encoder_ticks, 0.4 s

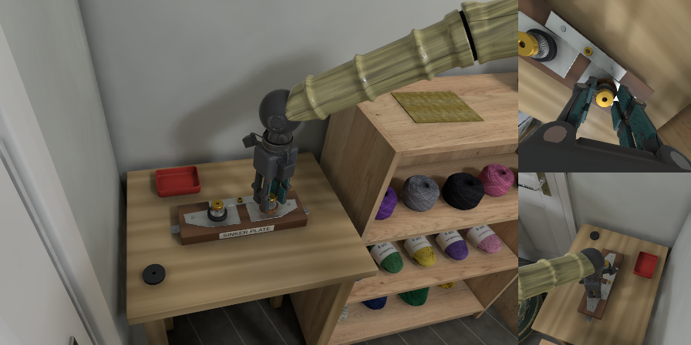R joints 138 21 31 104 -46 -54 41, 731 -132 898, 0 0 -100, 6 -100 0, 36. Torso joints 501. Base. Camera 242 250 1512, 61 -43 -66, -52 -85 7
3618,2287,2403,3236,1527,1437,2510,36,501,0,0,2048

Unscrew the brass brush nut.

3672,2187,2293,3237,1688,1515,2978,36,500,0,0,2048
